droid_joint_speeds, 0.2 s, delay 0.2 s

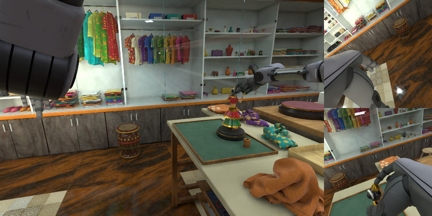R joints -1 30 84 21 -24 69, 557 -476 272, 59 44 -67, 64 -77 6, 30, tips 15 15 124, 23 78 125, 5 44 74, -11 40 66, -27 38 59. L joints 21 21 81 23 -66 -4, 593 425 290, 0 0 -100, -100 0 0, 96, tips 15 12 123, 26 -105 124, 5 -106 125, -16 -106 122, -40 -102 103. Torso joints 793. Base. Camera -96 301 440, 87 -43 -26, -45 -89 -3

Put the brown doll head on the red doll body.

[-0.15, 0.19, 0.30, -0.06, -0.14, 0.28, 0.68, 0.000, 0.000, 0.000, 0.000, 0.000, 0.000, 0.000, 0.000, 0.000, 0.000, 0.000, 0.000, 0.000, 0.000, 0.000, 0.00, 0.00, 0.00, 0.00, 0.00, 0.00, 0.00, 0.000, 0.000, 0.000, 0.000, 0.000, 0.000, 0.000, 0.000, 0.000, 0.000, 0.000, 0.000, 0.000, 0.000, 0.000, 0.000, 0.000, 0.000, 0.00]
